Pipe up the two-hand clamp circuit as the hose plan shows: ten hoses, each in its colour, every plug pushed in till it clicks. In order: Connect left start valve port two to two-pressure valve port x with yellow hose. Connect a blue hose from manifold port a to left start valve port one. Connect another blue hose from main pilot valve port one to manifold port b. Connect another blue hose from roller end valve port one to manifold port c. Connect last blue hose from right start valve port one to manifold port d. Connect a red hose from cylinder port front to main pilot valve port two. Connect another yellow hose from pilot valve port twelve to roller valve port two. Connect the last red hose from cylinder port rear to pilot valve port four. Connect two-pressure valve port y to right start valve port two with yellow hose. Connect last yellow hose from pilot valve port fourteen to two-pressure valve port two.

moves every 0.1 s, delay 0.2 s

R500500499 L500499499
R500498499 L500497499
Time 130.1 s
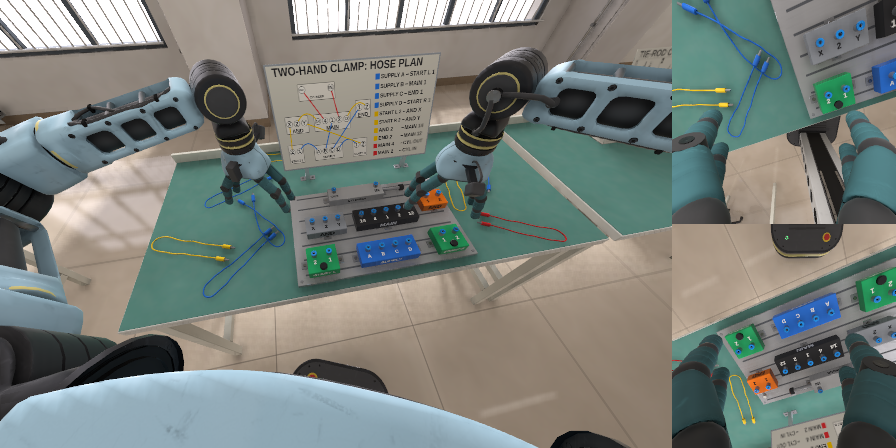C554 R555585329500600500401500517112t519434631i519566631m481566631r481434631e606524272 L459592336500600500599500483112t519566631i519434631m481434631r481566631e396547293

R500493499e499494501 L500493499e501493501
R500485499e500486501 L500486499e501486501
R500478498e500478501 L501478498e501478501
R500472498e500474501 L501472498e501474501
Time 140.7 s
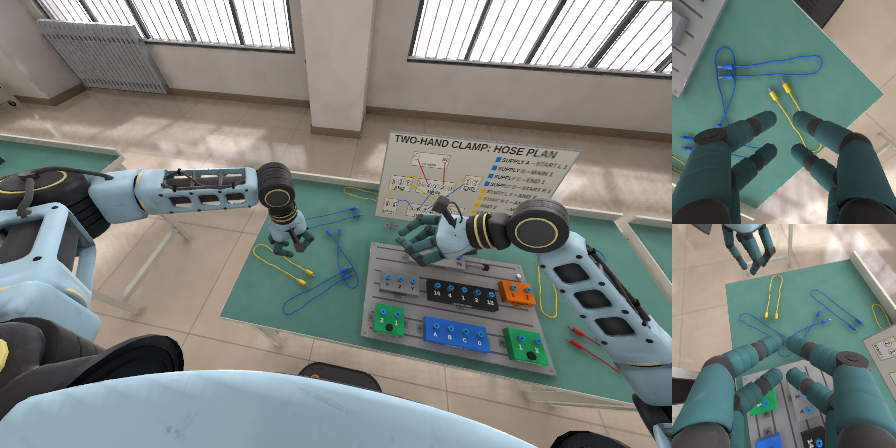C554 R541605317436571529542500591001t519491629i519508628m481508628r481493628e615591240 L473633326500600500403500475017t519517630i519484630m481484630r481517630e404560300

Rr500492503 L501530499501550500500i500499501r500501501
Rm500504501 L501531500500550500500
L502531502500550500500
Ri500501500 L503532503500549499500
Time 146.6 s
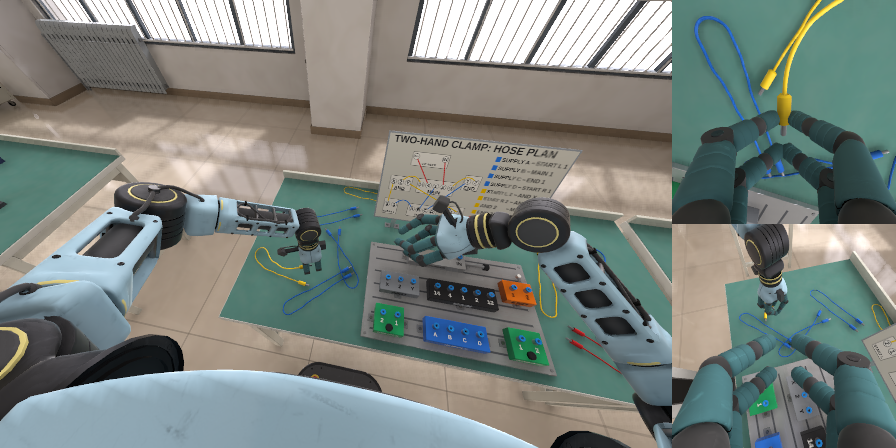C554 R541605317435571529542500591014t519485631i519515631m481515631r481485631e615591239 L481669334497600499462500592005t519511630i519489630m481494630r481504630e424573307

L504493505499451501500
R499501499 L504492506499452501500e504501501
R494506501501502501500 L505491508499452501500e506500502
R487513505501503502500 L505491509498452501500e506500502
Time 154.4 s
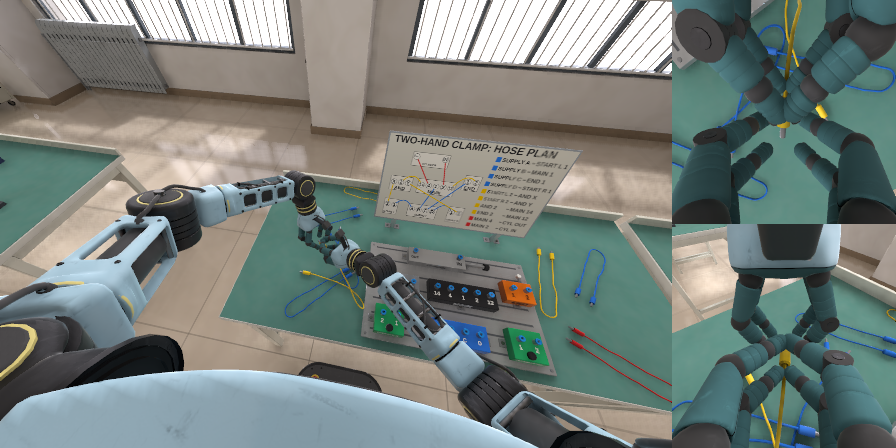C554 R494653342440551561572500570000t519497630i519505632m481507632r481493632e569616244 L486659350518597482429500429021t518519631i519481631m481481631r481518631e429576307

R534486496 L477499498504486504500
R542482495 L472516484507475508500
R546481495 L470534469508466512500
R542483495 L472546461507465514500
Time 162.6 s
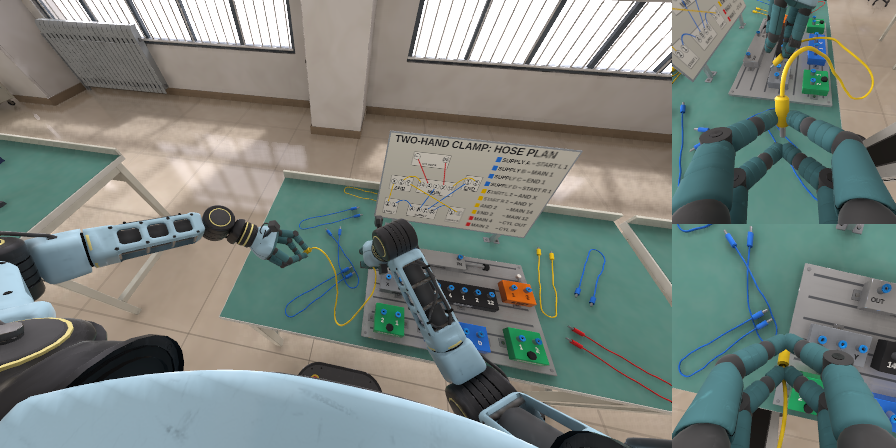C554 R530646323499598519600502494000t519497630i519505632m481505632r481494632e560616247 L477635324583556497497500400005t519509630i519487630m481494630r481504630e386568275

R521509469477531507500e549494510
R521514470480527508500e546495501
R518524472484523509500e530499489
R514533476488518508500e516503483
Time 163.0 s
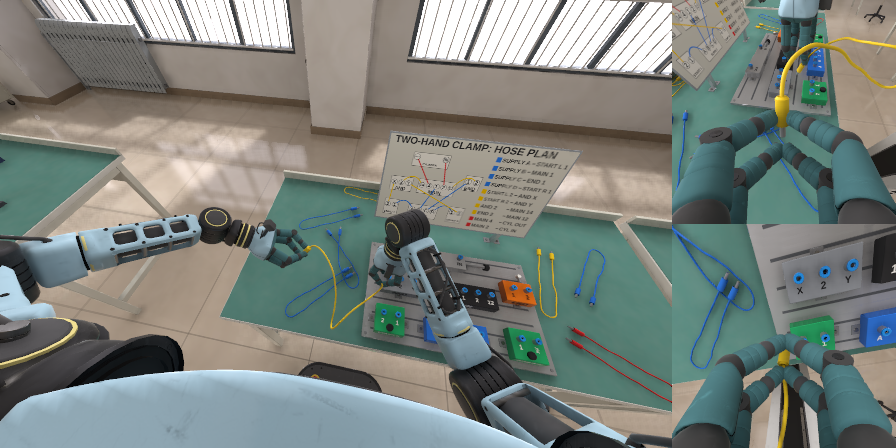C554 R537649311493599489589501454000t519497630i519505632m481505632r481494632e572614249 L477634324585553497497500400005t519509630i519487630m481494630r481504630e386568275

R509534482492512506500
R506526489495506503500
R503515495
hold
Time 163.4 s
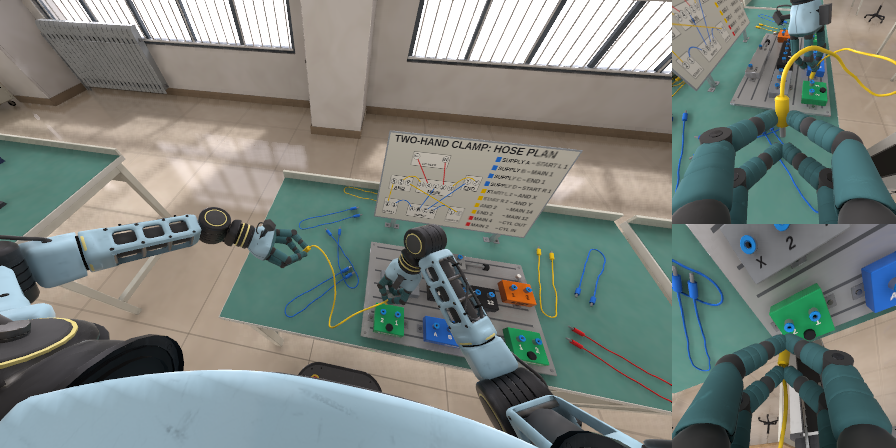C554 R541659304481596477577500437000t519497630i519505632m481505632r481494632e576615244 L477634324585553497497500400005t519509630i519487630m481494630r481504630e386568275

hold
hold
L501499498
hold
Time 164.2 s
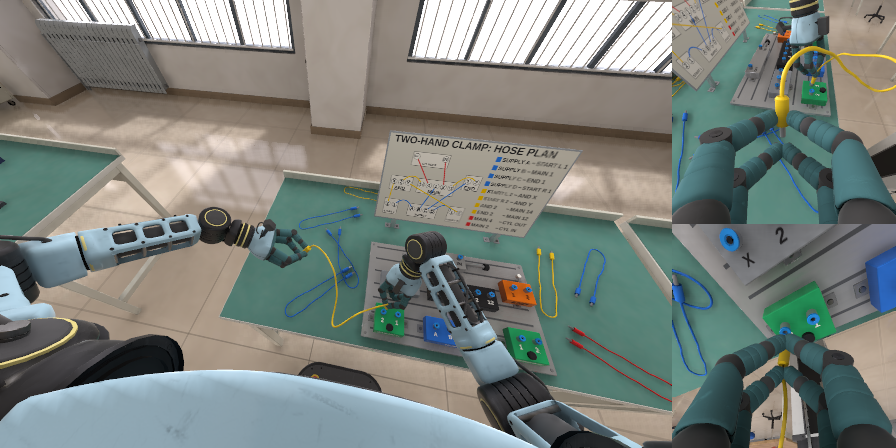C554 R542662303481595476577500436000t519497630i519505632m481505632r481494632e576615243 L477634324585553497497500400005t519509630i519487630m481494630r481504630e386568275

L501499498
hold
hold
hold
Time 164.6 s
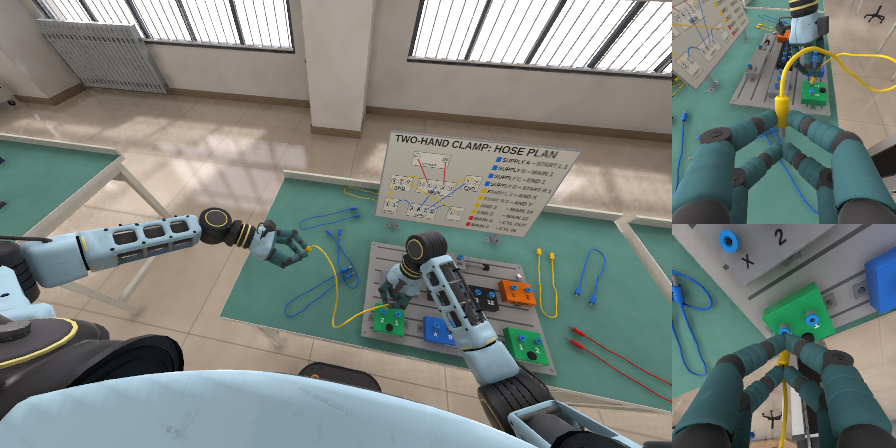C554 R542662303481595476577500436000t519497630i519505632m481505632r481494632e576615243 L477634324585553497497500400005t519509630i519487630m481494630r481504630e386568275

hold
hold
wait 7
Lt500486493i500528483
hold
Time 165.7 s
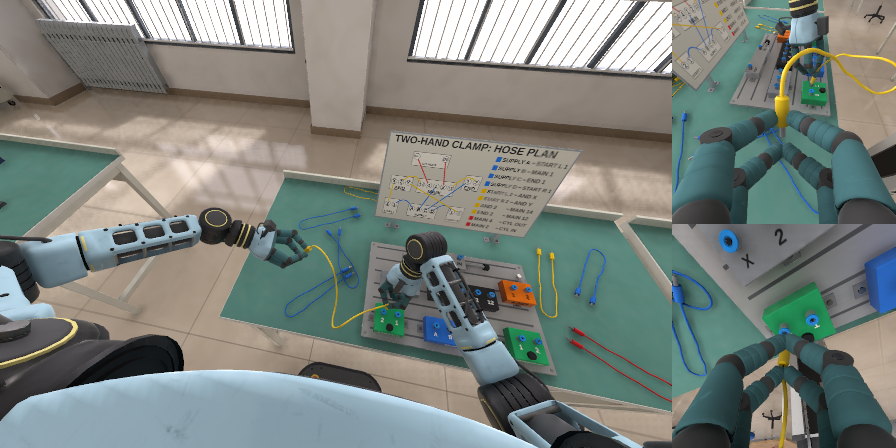C554 R542662303481595476577500436000t519497630i519505632m481505632r481494632e576615243 L477634324585553497497500400005t519509630i519487630m481494630r481504630e386568275

hold
hold
hold
hold
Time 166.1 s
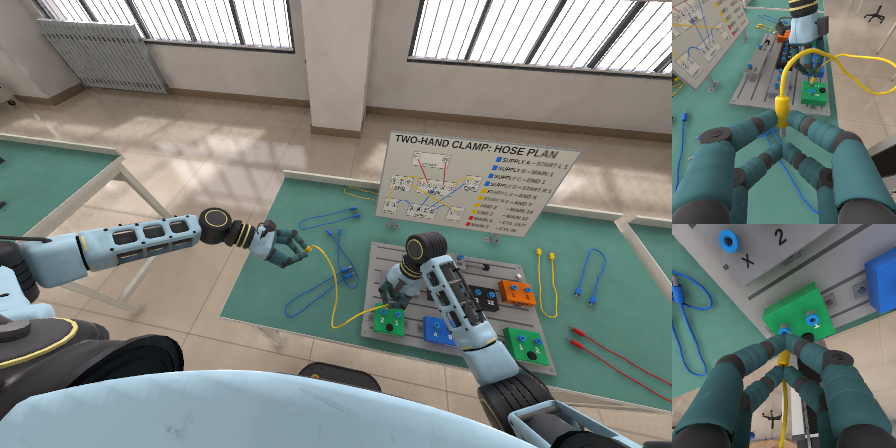C554 R542662303481595476577500436000t519497630i519505632m481505632r481494632e576615243 L477634324585553497497500400005t519509630i519488630m481494630r481504630e386568275

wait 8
R500502500497500503500
R499504501494500506500
R499506501492500507500
R499506501493500507500
R499504500495500505500
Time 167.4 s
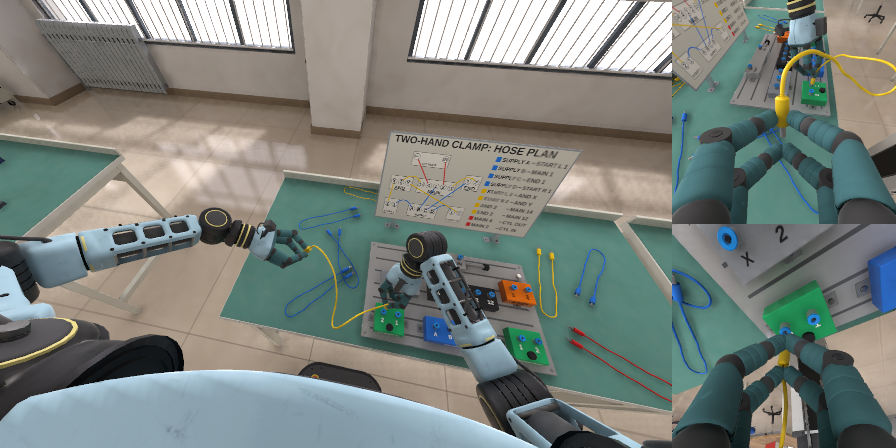C554 R541663303476592470577500436000t519497630i519505632m481505632r481494632e575615246 L477634324585553497497500400005t519509630i519488630m481494630r481504630e386568275

hold
hold
hold
hold
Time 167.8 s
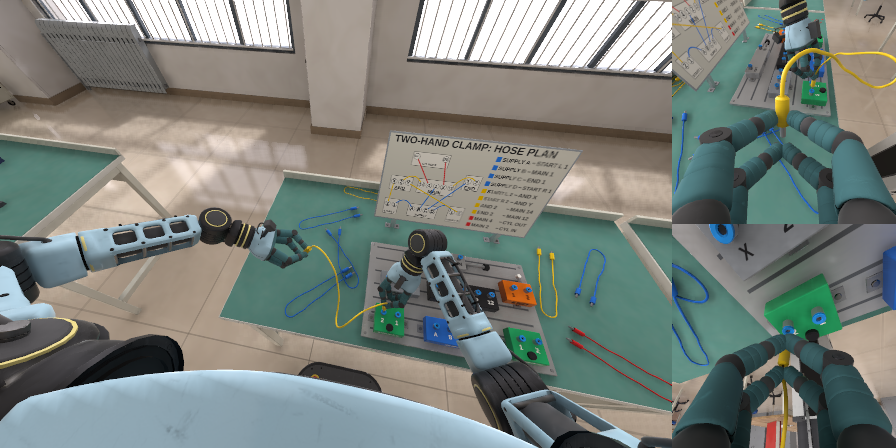C554 R541664303472590466577500436000t519497630i519505632m481505632r481494632e574614247 L477634324585553497497500400005t519509630i519488630m481494630r481504630e386568275

hold
hold
hold
hold
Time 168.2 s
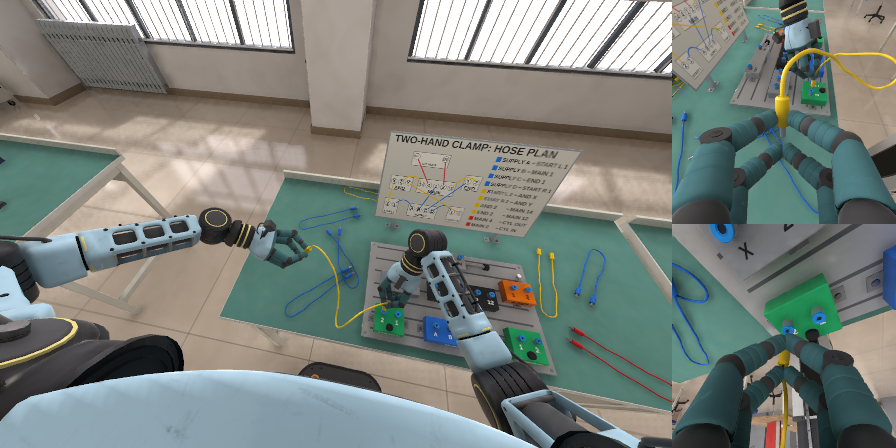C554 R541664303472590466577500436000t519497630i519505632m481505632r481494632e574614247 L477634324585553497497500400005t519509630i519488630m481494630r481504630e386568275

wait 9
R501500499
R501503498
R502506498
R502507498
R501506499
R501505499
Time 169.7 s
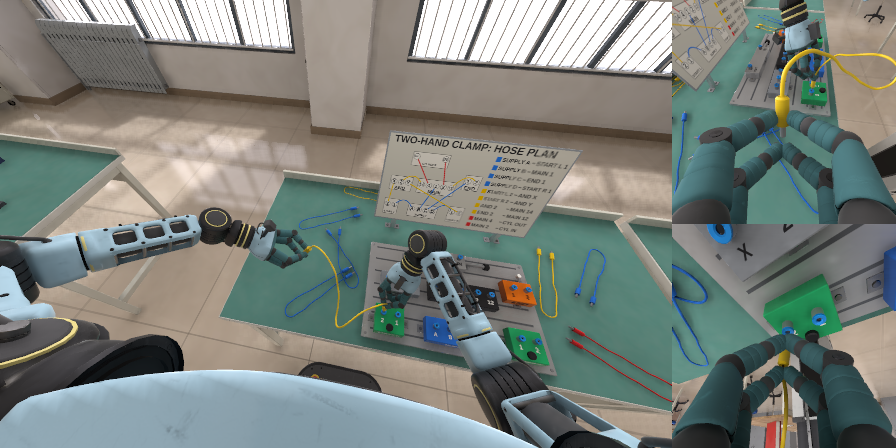C554 R541666303472590466577500436000t519497630i519505632m481505632r481494632e574614247 L477634324585553497497500400005t519509630i519488630m481494630r481504630e386568275

R502504498
R502503498
hold
Rt500529479i500455460m500457462r500544461
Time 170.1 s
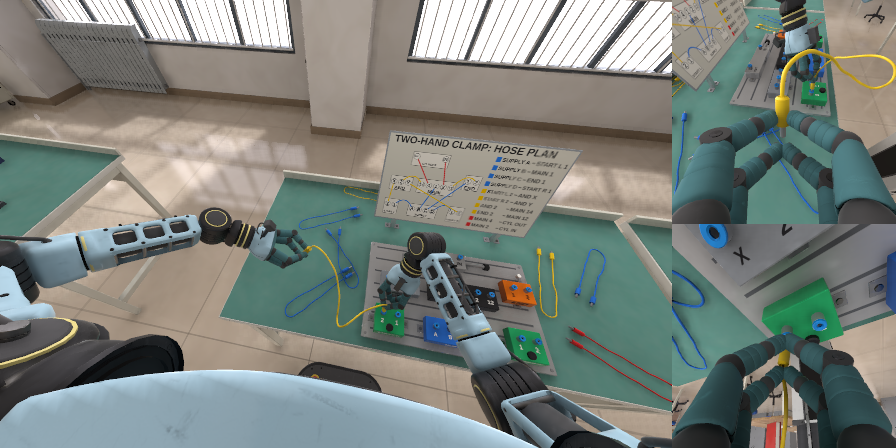C554 R541667303472590466577500436000t519497630i519505632m481505632r481494632e574614247 L477634324585553497497500400005t519509630i519488630m481494630r481504630e386568275

Rt500526483i500459466m500461468r500540467
Rt500523486i500463472m500465474r500536473
Rt500519489i500467478m500469480r500532479
Rt500516492i500472483m500474485r500527484
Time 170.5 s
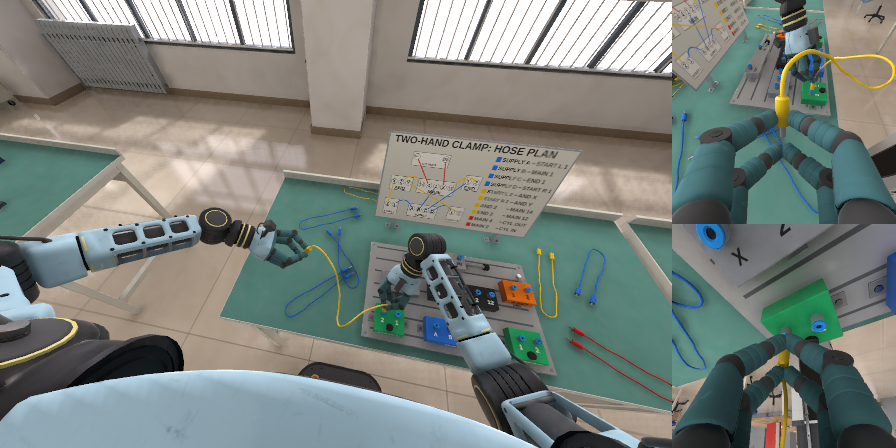C554 R542668303472590466577500436000t519496631i519506632m481506632r481494632e574614247 L477634324585553497497500400005t519509630i519488630m481494630r481504630e386568275

Rt500512494i500478488m500480489r500521488
Rt500509496i500483492m500485493r500516492
Rt500510495i500482491m500483492r500518491
Rt500511495i500480490m500482491r500519490
Rt500512494i500479489m500481490r500520489
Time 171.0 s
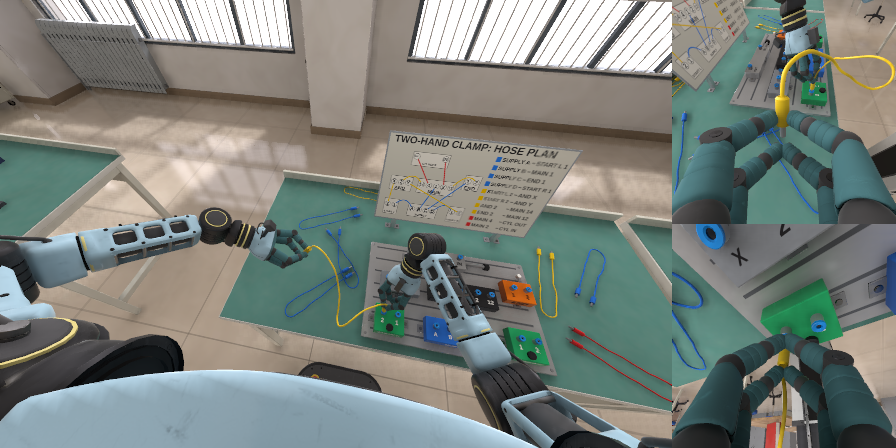C554 R542668303472590466577500436000t519496631i519506633m481506632r481493632e574614247 L477634324585553497497500400005t519509630i519488630m481494630r481504630e386568275

Rt500513494i500478488m500480489r500522488
Rt500514493i500476487m500478488r500523488
Ri500475486m500477488r500524487
Rt500515492i500474485m500476487r500525486
Rt500516492i500473484m500475486r500526485
Rt500516491i500472483m500474485r500527484
Rt500517491i500471482m500473484r500528483
R501500498t500518490i500470481m500472483r500529482
R502501497t500519489i500469479m500471481r500530480
R503503496i500468478m500470480r500531479
R503505496t500520488i500467477m500469479r500532478
R502507497t500517490i500470481m500472483r500529482
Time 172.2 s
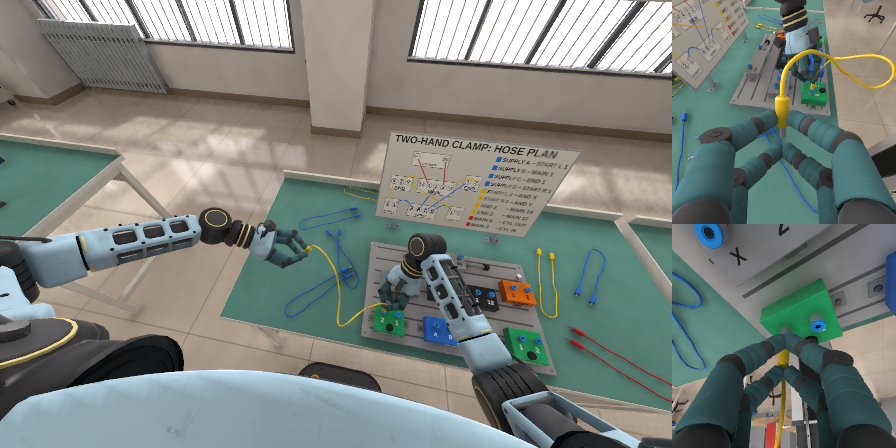C554 R542668303472590466577500436000t519496631i519506633m481506632r481493632e575614247 L477634324585553497497500400005t519509630i519488630m481494630r481504630e386568275

R502508498t500514492i500474485m500477486r500525486
R501508499t500515492i500473484m500475486r500526485
R501509499t500516492i500472483m500474485r500527484
R501511498t500517491i500471482m500473484r500529483
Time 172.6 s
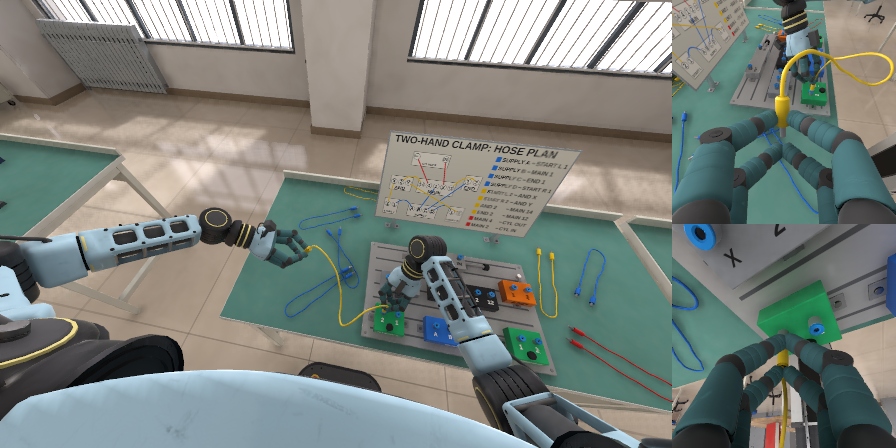C554 R542670303471590466577501436000t519496631i519506633m481506632r481493632e575614247 L478634324585553497497500400005t519509630i519488630m481494630r481504630e386568275

R502512498t500518490i500470481m500472483r500530482
R501510498i500469480m500471482r500531481
Rt500519489i500468479m500470481r500531480
Rt500520488i500467477m500469479r500532478
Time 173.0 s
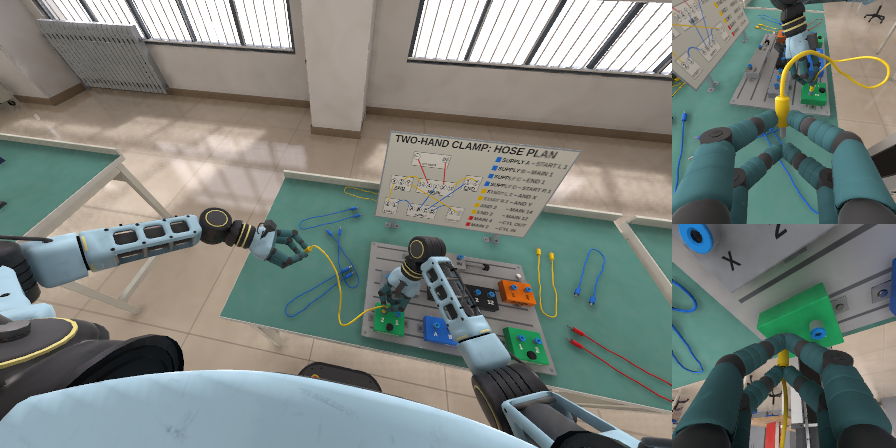C554 R542671303471589466577501436000t519496631i519506633m481506632r481493632e575614248 L478634324585553497497500400005t519509630i519488630m481494630r481504630e386568276

Rt500521488i500466477m500468479r500533478 Lt499486494i501529483
Rt500521487i500465475m500467477r500534477
Rt500522487i500464474m500466476r500535476
Rt500522486i500463473m500465475r500536475
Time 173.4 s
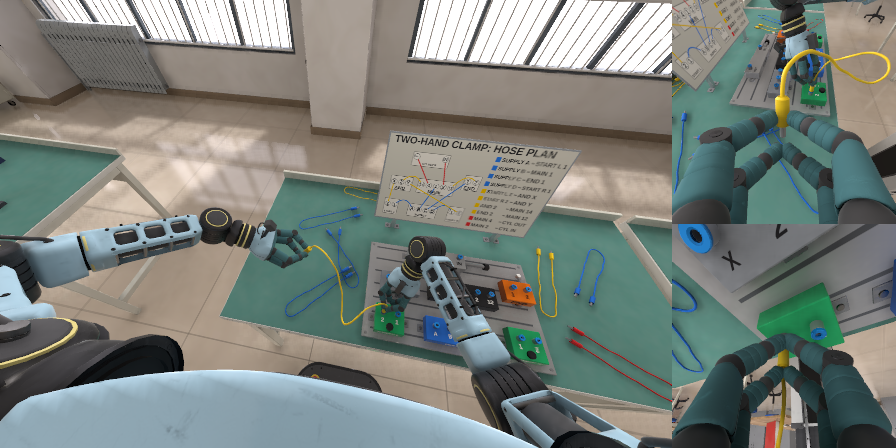C554 R542671303470589466577501436000t519496631i519506633m481506632r481493632e575614248 L478634324585553497497500400005t518510630i519488630m481494630r481504630e386568276

Rt500523485i500463472m500465474r500537473
Rt500524485i500462471m500464473r500538472
Rt500524484i500461469m500463472r500538471
Rt500525484i500460468m500462471r500539470
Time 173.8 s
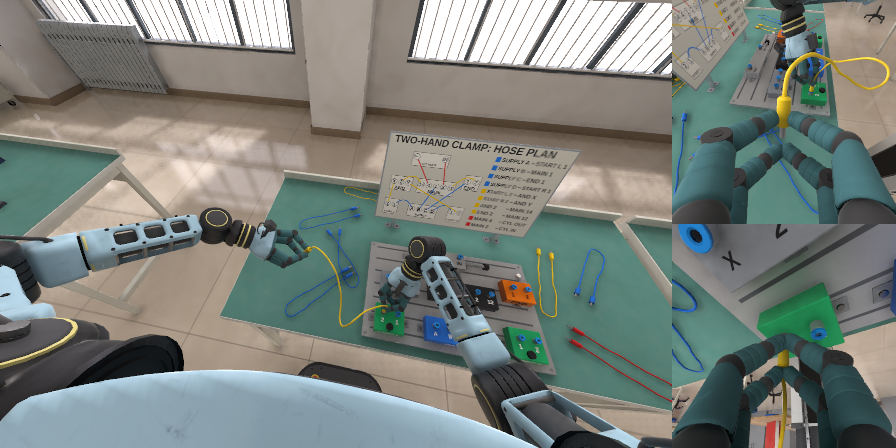C554 R542671303470589466577501436000t519497630i519506633m481505632r481493632e575614248 L478634324585553497497500400005t518510630i519488630m481494630r481504630e386568276

Rt500525483i500459467m500461469r500540469
Rt500526482i500459465m500461468r500541467
Ri500458464m500460467r500542466
Rt500527481i500457463m500460466r500542465
Ri500456462m500459465r500543464
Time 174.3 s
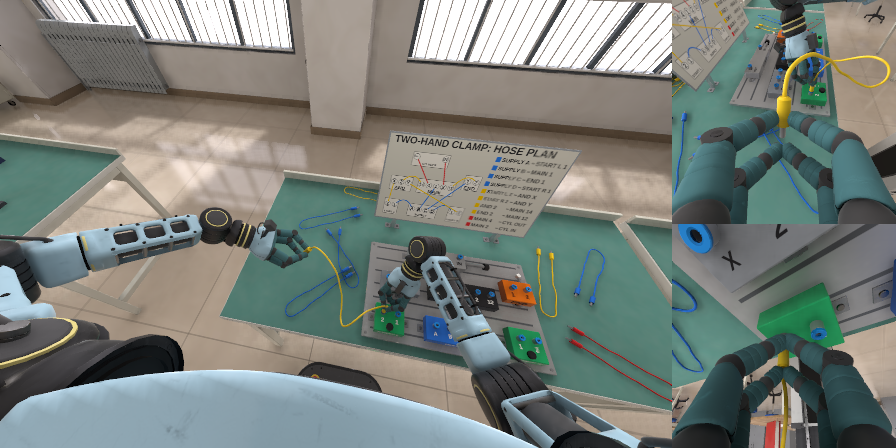C554 R542671303470589466577501436000t519497630i519506633m481505631r481494632e575614248 L478634324585553497497500400005t518510630i519488630m481494630r481504630e386568276

Rt500528480i500456461m500458464r500543463
Rt500529479i500455459m500458462r500544461
Ri500455458m500457461r500545460
Rt500530478i500454457m500457460r500545459
R502506498t500530477i500454455m500456458r500546457
R502503498i500453454m500456457r500546456
R502500498t500531476i500453453m500455456r500547455
R501498498t500530477i500453454m500456457r500546456 Lt501484493i499527484
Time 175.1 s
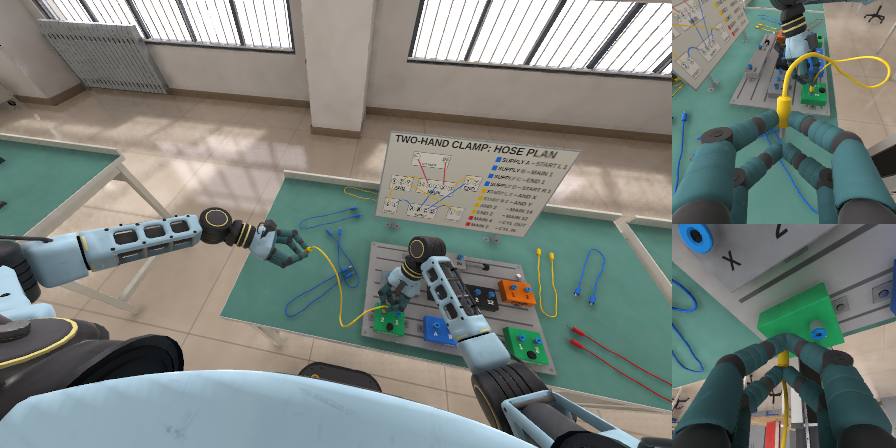C554 R542671303471589466577501436000t519497630i519506633m481505631r481493632e575614247 L478634324585553497497500400005t518510630i519488630m481494630r481504630e386568276

Rt500521486i500463470m500466473r500536472
R501499498t500502497i500488491m500490493r500512492
Rt500489501i500507498m500508499r500493499
Rt500489501i500509499m500511500r500491499
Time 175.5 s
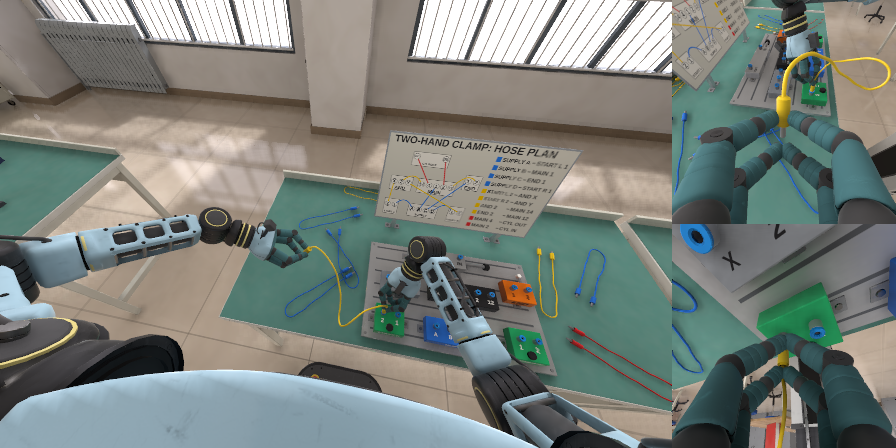C554 R542670302472590466577500436000t519495630i519506632m481506631r481493632e574615246 L477634324585553497497500400005t519510630i519488630m481494630r481504630e386568275

Rm500511500r500490499
hold
Rm500502500r500498500
R501498499m500499500r500501500
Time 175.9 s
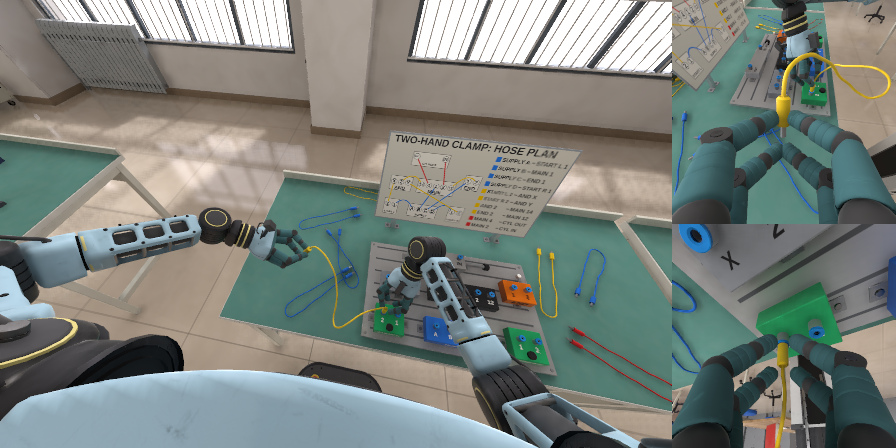C554 R542670302472590466577500436013t519486631i519514631m481517631r481483630e574615246 L477634324585553497497500400005t519510630i519488630m481494630r481504630e386568275

R503490501r500502501
R505480504
R507466508502496498500
R508455511504490497500e509492514
